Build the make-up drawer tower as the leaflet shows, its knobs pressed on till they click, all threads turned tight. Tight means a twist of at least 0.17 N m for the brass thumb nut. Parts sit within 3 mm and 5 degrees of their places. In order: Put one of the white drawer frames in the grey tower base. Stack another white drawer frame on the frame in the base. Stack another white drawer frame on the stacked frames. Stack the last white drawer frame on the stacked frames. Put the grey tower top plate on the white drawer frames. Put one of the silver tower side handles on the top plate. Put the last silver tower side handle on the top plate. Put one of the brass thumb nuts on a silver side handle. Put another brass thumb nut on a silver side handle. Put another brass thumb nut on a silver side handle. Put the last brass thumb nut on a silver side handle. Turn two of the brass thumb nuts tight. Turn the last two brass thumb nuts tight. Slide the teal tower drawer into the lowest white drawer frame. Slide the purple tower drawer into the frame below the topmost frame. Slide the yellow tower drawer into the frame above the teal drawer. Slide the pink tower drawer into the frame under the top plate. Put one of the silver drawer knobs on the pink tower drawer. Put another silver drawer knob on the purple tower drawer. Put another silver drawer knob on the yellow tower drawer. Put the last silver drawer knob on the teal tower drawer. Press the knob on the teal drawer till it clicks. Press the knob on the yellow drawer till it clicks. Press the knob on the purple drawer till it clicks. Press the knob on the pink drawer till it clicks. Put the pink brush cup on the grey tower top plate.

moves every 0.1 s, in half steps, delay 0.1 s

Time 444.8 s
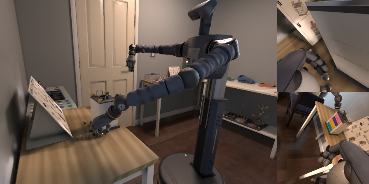C516 R489544592500600500492500400029t515525624i524569625m506569625r490540566l478540559e561497645 L456606425497597525599500513028t515475624i524432625m506432625r490460566l478461559e556529413

Lt500496500i500503500m500504500
Li500504500m500505500
Lt500496500i500504500m500505500
Lt500496500i500504500m500505500
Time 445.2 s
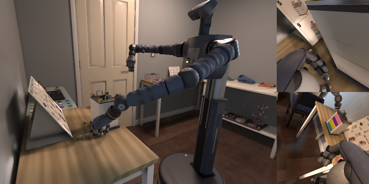C516 R489544592500600500492500400029t515525624i524569625m506569625r490540566l478540559e561497645 L456606425497597525599500513021t515472624i524435625m506436625r490460566l478461559e555529414

L500500500t500496500i500504500m500505500
Lt500496500i500504500m500505500
Lt500501500i500505500m500506500
Lt500499500i500501500m500501499
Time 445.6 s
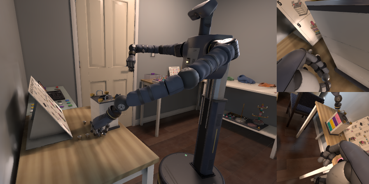C516 R489544592500600500492500400029t515525624i524569625m506569625r490540566l478540559e561497645 L456606425497597525599500513015t515469625i524439625m506440626r490460566l478461559e555529414

Lt501491498i499502499m500503498r500500499l500499499
Lt502483495i499504498m500504497r500500497l501499498
Lt502481494i499507498m499507497l501499497
Lt501484494i499508497m499508496r500500497
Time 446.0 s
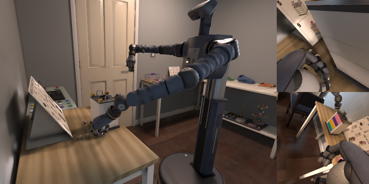C516 R489544592500600500492500400029t515525624i524569625m506569625r490540566l478540559e561497645 L456606425497597525599500513012t515467624i524439625m507441625r490460564l479461558e555529414

Lt501484495i498509497m499509496r500500497l501500498
Ll500500498
Lm500508497r500500497l500500498
L500496500
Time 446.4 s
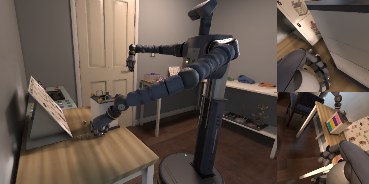C516 R489544592500600500492500400029t515525624i524569625m506569625r490540566l478540559e561497645 L456606425497597525599500513011t515467624i524439625m506442625r490460561l479460555e555529414

L500482500m500507497r500499497l500499498
L503464500499502502500
L517454504492506504500
L538458510482510506500t500484495r500499498l500499498e529444438
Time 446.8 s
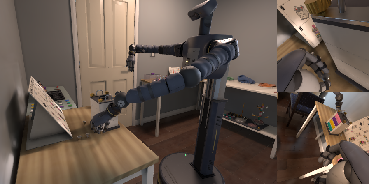C516 R489544592500600500492500400029t515525624i524569625m506569625r490540566l478540559e561497645 L456601425496597524599501512011t515467624i524439625m506442625r490459558l478459553e556527411

L556466514475514508500
L567476518473516512500
L569480522470516512500r500498499
L568480521469518513500
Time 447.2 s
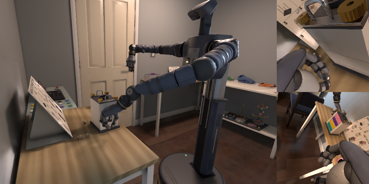C516 R489544592500600499492500400029t515525624i524569625m506569625r490540566l478540559e561497645 L468595428490599506600510500011t515467624i524439625m506442625r490459556l478458551e564517398

L566478520469518513500
L567478518469518513500
L566478520469518513500
L566480520467518512500e537498479
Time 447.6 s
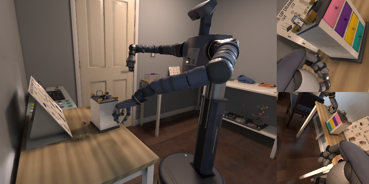C516 R489544592500600500492500400029t515525624i524569625m506569625r490540566l478540559e561497645 L482590431480597485597518485011t515467624i524439625m506442625r490457556l478458551e575518390

L563480520467518512500e531498484
L557480522469518513500e526500487
L543482527469518513500
L528482532467518512500
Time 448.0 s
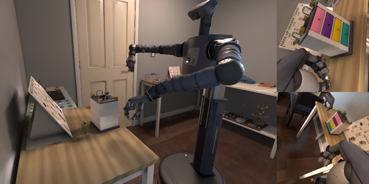C516 R489544592500600500492500400029t515525624i524569625m506569625r490540566l478540559e561497645 L494585435467588467592522468011t515467624i524439625m506442625r490457556l478458551e582518386

L510482542467516512500
L495484547467516512500
L480484553469518513500
L471482556469518513500e444508537
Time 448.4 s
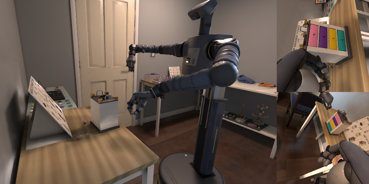C516 R489544592500600500492500400029t515525624i524569625m506569625r490540566l478540559e561497645 L495581443454575452585521451011t515467624i524439625m506442625r490457556l478458551e579520388

L467482558467518512500e439500541
L465482557467518512500e442500543
L465482557469516513500e448506546
L467482558469516513500e451502545
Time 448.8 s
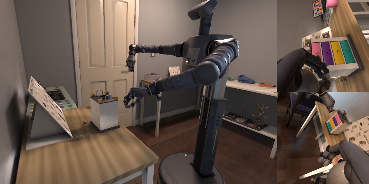C516 R489544592500600500492500400029t515525624i524569625m506569625r490540566l478540559e561497645 L488576455441557443576515436011t515467624i524439625m506442625r490457556l478458551e567521397

L468482556469518513500e453498547
L466482555469518513500e455496546
L466484552469518513500e459494544
L466484549472516513500
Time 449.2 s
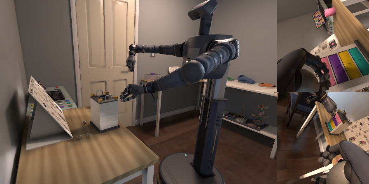C516 R489544592500600500492500400029t515525624i524569625m506569625r490540566l478540559e561497645 L480572467429537441566506425011t515467624i524439625m506442625r490457556l478458551e557521407

L467494525481510508500
L473502502490506503500
L483504492
hold
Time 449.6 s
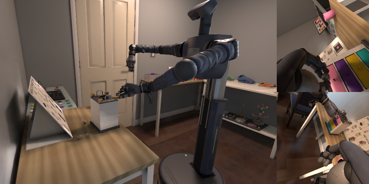C516 R489544593500600500492500400029t515525624i524569625m506569625r490540566l478540559e561497645 L473570471423526442560499420011t515467624i524439625m506442625r490457556l478458551e552520413

hold
hold
Lt500485495i498510497m500506498
L500504497
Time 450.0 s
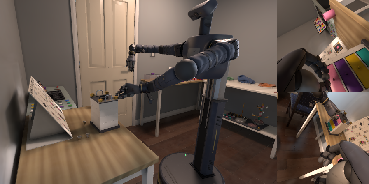C516 R489544592500600500492500400029t515525624i524569625m506569625r490540566l478540559e561497645 L473570471423526442560500420011t515467624i524439625m506442625r490457556l478458551e552520413

L497508495499500502500
L495512493
L493512492500502503500
L492512491500502503500
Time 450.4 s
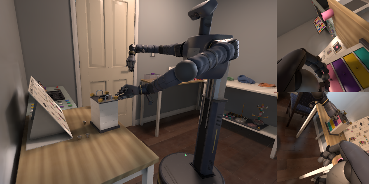C516 R489544592500600500492500400029t515525624i524569625m506569625r490540566l478540559e561497645 L472572470423525442560500420011t514467624i523439625m506441626r490457556l478458551e552521413

L490506490
L489502491
L491500493
L494500495
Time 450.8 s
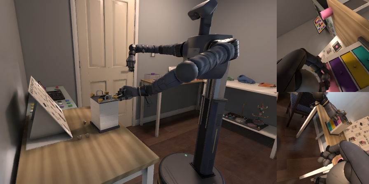C516 R489544592500600500492500400029t515525624i524569625m506569625r490540566l478540559e561497645 L470574468422524442559500420011t514467624i523439625m506441626r490457556l478458551e553522413

hold
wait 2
Lt501492498i499505498m500504498
Lt500501500i500501500m500501500
Lt500501500i500498500m500498500
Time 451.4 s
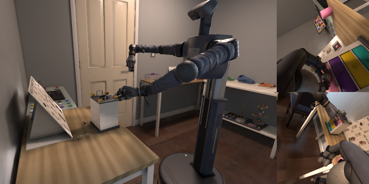C516 R489544592500600500492500400029t515525624i524569625m506569625r490540566l478540559e561497645 L470573467422524442559500420011t514467624i523439625m506441626r490457556l478458551e553522413

Lt500502500i500497500m500497500
Lt500503500i500496500m500496500
Lt500504500i500496500m500493500r500501502l500501501
Lt501503500i500498500m500495500r500503503l501503503
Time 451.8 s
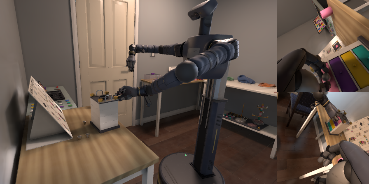C516 R489544592500600500492500400029t515525624i524569625m506569625r490540566l478540559e561497645 L470573467422524442559500420017t514470624i524436626m506439626r490457556l478458551e553522412

Lt501501500r500502506l501502505
Lr500501504l501501503
Ll500500502
L505500504m501500500r500500502l500500502
